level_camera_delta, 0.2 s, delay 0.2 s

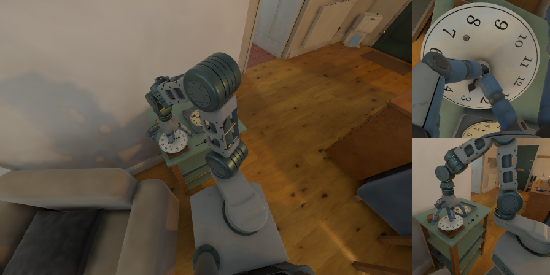R -175 620 419, -1 100 0, -10 -1 100, 3, tips 0 -12 156, 98 0 156, 0 9 156, -98 0 156. Base. Camera 714, 0 83 56, 100 0 0

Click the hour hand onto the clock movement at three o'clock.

R500501500500500499497t500511494i500500500m500482489r500500500 B500500500
